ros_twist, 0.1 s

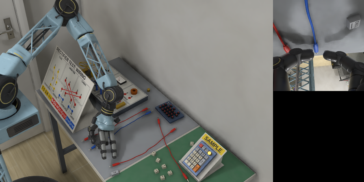R 376 -213 23, -51 -8 -86, -6 -99 13, 19, tips 0 -22 158, 30 124 157, 0 20 160, -30 124 157. Base. Camera -204 -1207 1358, 49 58 -65, 76 -64 1

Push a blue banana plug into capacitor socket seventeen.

twist: {linear: {x: 0.000, y: -0.002, z: -0.051}, angular: {x: 0.00, y: 0.00, z: 0.00}}
gripper: {position: 0.018}
thumb: {thumb_x: 0.000, thumb_y: 0.000, thumb_z: 0.000}
index: {index_x: 0.000, index_y: 0.000, index_z: 0.000}
middle: {middle_x: 0.000, middle_y: 0.000, middle_z: 0.000}
ring: {ring_x: 0.000, ring_y: 0.000, ring_z: 0.000}
cmd_vel: {linear: {x: 0.000, y: 0.000}, angular: {z: 0.00}}
